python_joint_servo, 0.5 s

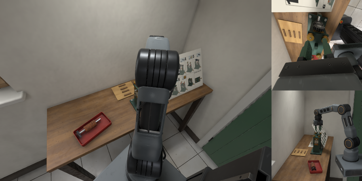R joints 54 15 94 0 71 32, 323 -361 1003, 0 0 -100, -100 -7 0, 34. Torso joints 414. Base. Head -45 46. Camera -3 109 1443, 49 -49 -72, -71 -70 0
arm.servo_j([0.939, 0.267, 1.646, -0.002, 1.230, 0.566])
arm.gripper.move(0.034)
torso.move(0.414)
base.move(0.000, 0.000, 0.000)
head.move(-0.790, 0.801)

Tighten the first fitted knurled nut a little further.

arm.servo_j([0.954, 0.237, 1.688, -0.003, 1.221, -0.516])
